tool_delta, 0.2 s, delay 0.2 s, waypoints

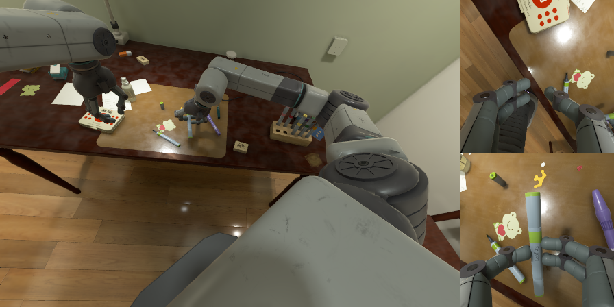R -96 519 474, -36 89 27, 92 29 27, 10, tips 0 -15 129, 12 12 130, -12 12 130. L -302 420 381, -1 100 0, 57 0 82, 20, tips 0 19 146, 12 -18 147, -12 -18 146. Camera 580, 12 84 53, 99 -14 0

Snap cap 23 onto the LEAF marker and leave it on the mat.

R505524516480485523490t500508496i500493497m500493497 L500501500500500500501t500501500i500499500m500500500
